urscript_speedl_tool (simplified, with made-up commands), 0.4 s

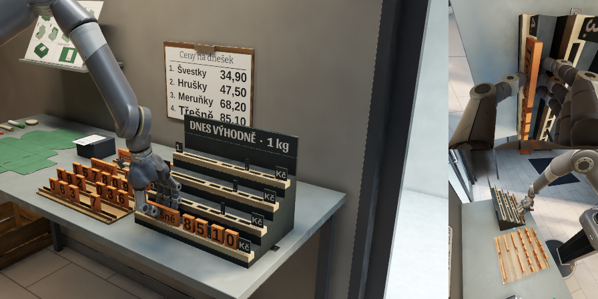R -189 592 1130, 14 98 16, 57 -22 79, 19, tips 0 -7 173, 30 39 178, 0 36 178, -30 37 178. Camera 1517, 0 34 94, 100 0 0

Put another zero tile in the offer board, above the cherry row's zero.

speedl(in_tool([0.088, 0.023, -0.077, 0.01, 0.00, 0.00]), a=5)
rq_move(222)
set_thumb([0.000, 0.000, 0.000])
set_index([0.000, 0.000, 0.000])
set_middle([0.000, 0.000, 0.000])
set_ring([0.000, 0.000, 0.000])
